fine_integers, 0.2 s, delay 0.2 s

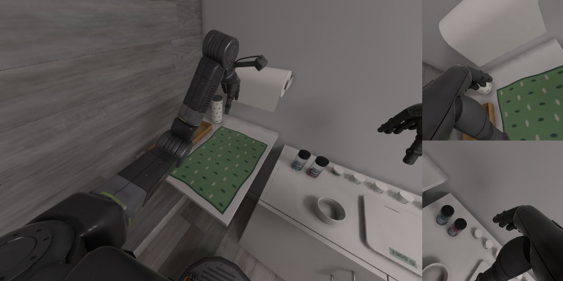R 504 -304 1138, 0 0 -100, 100 0 0, 96, tips 15 -12 123, 21 106 124, 4 106 125, -13 107 122, -28 104 102. L 586 147 1123, 0 0 -100, -100 0 0, 96, tips 15 12 123, 21 -106 124, 4 -106 125, -13 -107 122, -28 -104 102. Base. Head 22 40. Camera 92 30 1389, 68 28 -68, 37 -93 -2
50379,-30410,113760,-22191,-22215,-8,9600,1496,-1195,12309,2111,10563,12424,395,10617,12531,-1254,10667,12163,-2815,10435,10223,58601,14720,112289,22204,-22204,-81,9600,1506,1197,12309,2111,-10564,12424,396,-10618,12530,-1256,-10692,12154,-2816,-10435,10223,0,0,0,3802,7025

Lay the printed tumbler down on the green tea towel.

49327,-28506,112743,-22279,-22194,-58,8515,1498,-168,12418,2110,9582,12536,395,9536,12529,-1253,9574,12165,-2811,9703,10592,59193,15987,111452,22744,-21264,1517,9600,1504,1196,12309,2112,-10564,12424,396,-10618,12530,-1256,-10691,12154,-2816,-10435,10223,2,17,3,3775,7033
